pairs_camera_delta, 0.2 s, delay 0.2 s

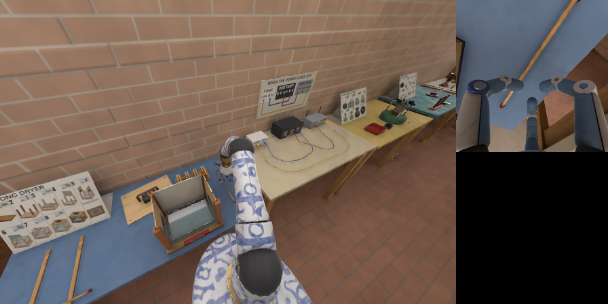R -6 188 1036, 3 75 66, 88 -34 35, 28, tips 0 -23 133, 18 11 132, -19 11 133. Base. Camera 1616, 0 -74 -67

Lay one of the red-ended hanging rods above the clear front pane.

position x=-12 y=+16 z=+14 rotation rx=+1.0 ry=+1.3 rz=+2.9 grip=-1 thumb thumb_x=+0 thumb_y=+1 thumb_z=+0 index index_x=+0 index_y=+0 index_z=+0 middle middle_x=+0 middle_y=+0 middle_z=+0 | base forward=+0 left=+0 turn_left=+0.0
